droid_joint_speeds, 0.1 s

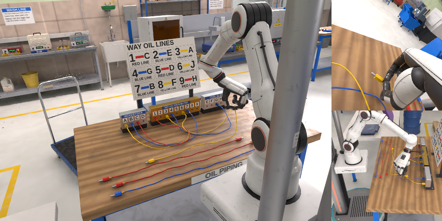R joints 17 26 99 -63 90 101, 510 -278 78, -4 -2 -100, -61 -79 4, 0, tips 25 56 155, 27 74 157, 10 64 89, -14 61 80, -31 60 72. Torso joints 530. Base. Camera -306 532 590, 82 -41 -41, -47 -88 -6

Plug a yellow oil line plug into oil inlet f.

[-0.14, 0.01, 0.02, -0.07, -0.34, -0.26, 1.00, 0.000, 0.000, 0.000, 0.000, 0.000, 0.000, 0.000, 0.000, 0.000, 0.000, 0.000, 0.000, 0.000, 0.000, 0.000, 0.000, 0.000, 0.000, 0.00]
